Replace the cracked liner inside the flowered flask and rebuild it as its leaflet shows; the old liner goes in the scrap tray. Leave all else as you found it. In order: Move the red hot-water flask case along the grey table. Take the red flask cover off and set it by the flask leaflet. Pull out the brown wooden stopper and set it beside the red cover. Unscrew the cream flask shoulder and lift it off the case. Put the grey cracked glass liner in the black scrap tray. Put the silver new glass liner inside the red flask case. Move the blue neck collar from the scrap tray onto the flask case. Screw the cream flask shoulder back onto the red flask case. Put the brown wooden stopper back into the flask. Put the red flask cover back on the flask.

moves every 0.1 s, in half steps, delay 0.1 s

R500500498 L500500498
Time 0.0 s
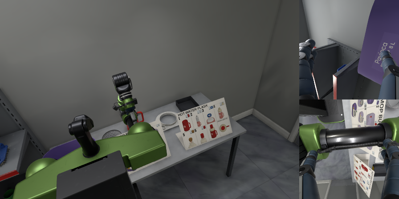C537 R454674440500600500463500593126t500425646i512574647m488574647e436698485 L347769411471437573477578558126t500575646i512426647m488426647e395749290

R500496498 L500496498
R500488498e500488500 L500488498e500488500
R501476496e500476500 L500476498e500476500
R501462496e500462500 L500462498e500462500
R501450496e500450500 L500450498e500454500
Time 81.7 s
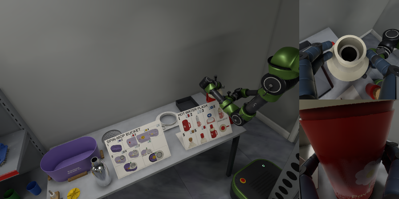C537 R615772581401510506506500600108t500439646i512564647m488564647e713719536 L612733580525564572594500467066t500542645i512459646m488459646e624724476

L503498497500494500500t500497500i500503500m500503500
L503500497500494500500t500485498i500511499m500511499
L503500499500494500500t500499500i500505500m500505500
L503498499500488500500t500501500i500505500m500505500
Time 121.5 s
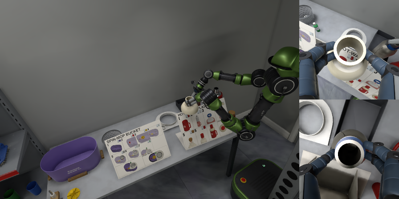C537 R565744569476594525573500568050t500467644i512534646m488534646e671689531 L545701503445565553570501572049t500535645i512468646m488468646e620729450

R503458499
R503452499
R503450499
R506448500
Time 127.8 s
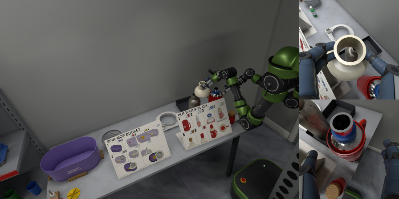C537 R628743576439570537556505582126t500425646i512574647m488574647e730730511 L581706558427565521529501596049t500535645i512468646m488468646e637729469

R538542491523482535500 L614508587502474501500
R538542491523482535500 L617508581502474501500
R536542490523480535500 L615508574500476500500
R535542492521480534500 L601506560500480500500
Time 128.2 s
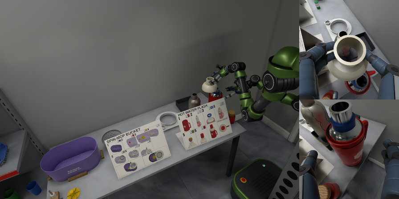C537 R634750575423551537546504589126t500425646i512574647m488574647e739732502 L600708573424565510514501599049t500535645i512468646m488468646e644725482

R533540493521482534500 L577504545500484500500
R528532494519486529500 L546502526
R521524495515490523500
R511512494
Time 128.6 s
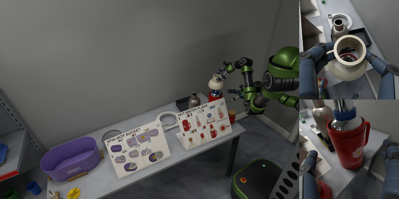C537 R639756574411531534536501593126t500425646i512574647m488574647e742732499 L614709582423564502503501600049t500535645i512468646m488468646e650720491

R504506495504496506500
hold
hold
hold
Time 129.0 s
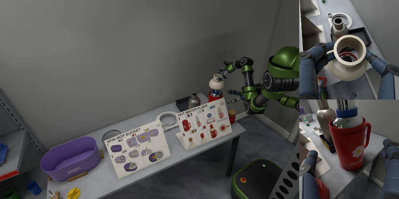C537 R641758573408524532533500594126t500425646i512574647m488574647e742732499 L615709583424564502503501600049t500535645i512468646m488468646e650720492

hold
hold
R499498497
R497498497 L498500495
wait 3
